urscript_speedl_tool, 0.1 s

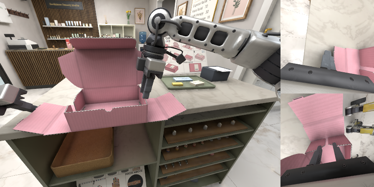R 15 167 341, -19 98 -1, 17 2 -99, 35. L -376 218 311, 13 78 61, 98 -19 3, 0. Base. Head -12 27. Camera 1121, 0 45 89, 100 0 0

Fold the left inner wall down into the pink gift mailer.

speedl(in_tool([0.000, 0.000, 0.000, 0.00, 0.00, 0.00]), a=5) # right
rq_move(170) # right
speedl(in_tool([0.083, 0.105, -0.079, 0.00, 0.00, 0.00]), a=5) # left
rq_move(255) # left
set_base([0.000, 0.000, 0.00])
set_head([0.00, 0.00])
